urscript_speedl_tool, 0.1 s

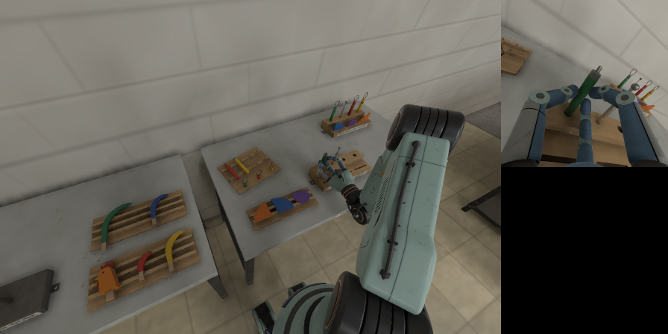R 317 621 553, -32 4 95, 95 -2 32, 16, tips 0 -19 146, 12 9 144, -11 9 145. Base. Camera 720, 0 76 64, 100 0 0

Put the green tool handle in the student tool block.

speedl(in_tool([-0.007, 0.001, 0.001, -0.03, -0.61, 0.02]), a=5)
rq_move(254)
set_thumb([0.000, 0.000, 0.000])
set_index([0.000, 0.000, 0.000])
set_middle([0.000, 0.000, 0.000])
set_base([0.000, 0.000, 0.00])
